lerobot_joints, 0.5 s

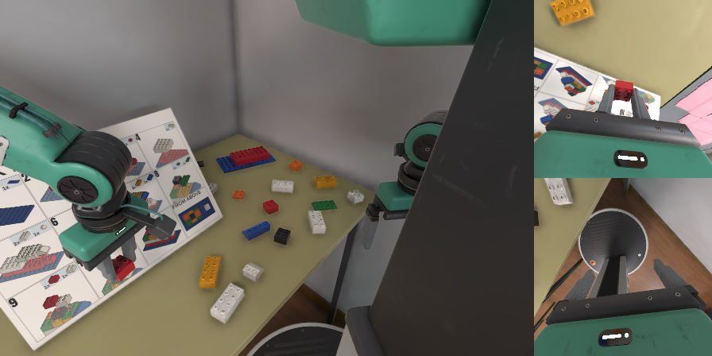R joints -37 16 -40 126 -12 -88 41, 123 -101 108, 0 0 -100, 0 -100 0, 110. L joints 16 78 -102 128 -2 -61 -29, 122 400 110, 11 17 -98, -84 54 0, 30. Torso joints 857. Base. Camera -204 190 491, 82 -10 -56, -12 -99 1
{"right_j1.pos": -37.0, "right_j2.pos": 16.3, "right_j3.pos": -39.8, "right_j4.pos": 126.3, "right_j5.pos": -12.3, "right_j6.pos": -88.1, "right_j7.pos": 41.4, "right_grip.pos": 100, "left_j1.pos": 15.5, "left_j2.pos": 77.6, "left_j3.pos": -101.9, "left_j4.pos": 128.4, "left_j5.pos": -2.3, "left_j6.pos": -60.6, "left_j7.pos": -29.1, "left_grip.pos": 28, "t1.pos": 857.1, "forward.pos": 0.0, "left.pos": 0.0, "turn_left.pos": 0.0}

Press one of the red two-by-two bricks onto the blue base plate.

{"right_j1.pos": -37.0, "right_j2.pos": 16.2, "right_j3.pos": -39.8, "right_j4.pos": 126.2, "right_j5.pos": -12.3, "right_j6.pos": -88.0, "right_j7.pos": 41.4, "right_grip.pos": 100, "left_j1.pos": 24.4, "left_j2.pos": 66.0, "left_j3.pos": -95.7, "left_j4.pos": 131.6, "left_j5.pos": 15.2, "left_j6.pos": -76.9, "left_j7.pos": -26.5, "left_grip.pos": 14, "t1.pos": 857.6, "forward.pos": -0.1, "left.pos": 0.0, "turn_left.pos": 0.0}
